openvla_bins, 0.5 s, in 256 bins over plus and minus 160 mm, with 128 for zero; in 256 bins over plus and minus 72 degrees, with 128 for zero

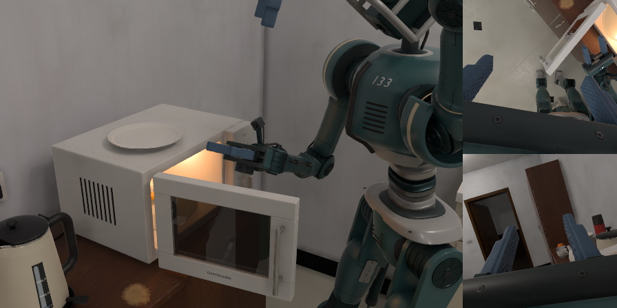R -20 -11 1136, -63 -13 -77, -75 -17 64, 57. L 56 -231 838, -25 90 35, -4 -37 93, 110. Camera 712, 0 -92 -38

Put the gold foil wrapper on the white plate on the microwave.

86 164 215 138 181 132 132 128 128 128 128 128 128 255
